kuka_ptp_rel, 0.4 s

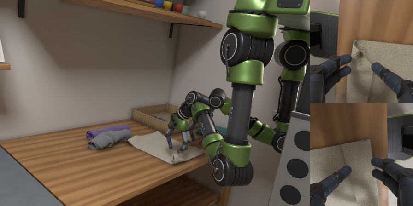R joints -31 -13 133 -20 -87 -152, 370 -87 69, -4 0 -100, -100 4 4, 34, tips 0 -26 146, 12 25 147, -12 25 147. L joints -31 -14 134 -21 -88 -151, 365 92 71, -4 0 -100, 100 6 -4, 34, tips 0 26 146, 12 -25 147, -12 -25 147. Torso joints 588. Base. Camera -292 1039 533, 63 -74 -23, -73 -67 13

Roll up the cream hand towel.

R: PTP_REL {A1 -1.82, A2 -2.73, A3 0.51, A4 -1.95, A5 3.25, A6 2.42}
R: GRIP(33.5)
L: PTP_REL {A1 -2.14, A2 -2.74, A3 0.28, A4 -1.81, A5 3.64, A6 2.80}
L: GRIP(34.2)
